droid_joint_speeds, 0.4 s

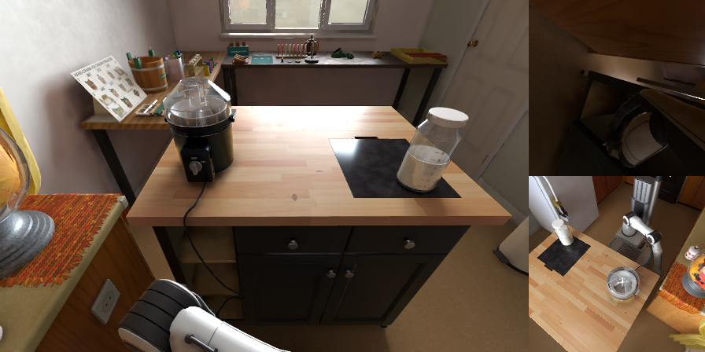R joints -68 73 88 -90 58 53, 419 365 380, 30 -77 -56, 73 56 -38, 22, tips 21 43 176, 34 87 178, 10 86 178, -14 60 79, -31 59 72. Torso joints 319. Base. Head 0 38. Camera 27 159 1398, 79 0 -61, 0 -100 0

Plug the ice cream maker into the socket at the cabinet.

[0.16, -0.34, 0.29, 0.33, -0.34, 0.44, 0.95, 0.000, 0.000, 0.000, 0.000, 0.000, 0.000, 0.000, 0.000, 0.000, 0.000, 0.000, 0.000, 0.000, 0.000, 0.000, 0.000, 0.000, 0.000, 0.000, 0.00, 0.00]
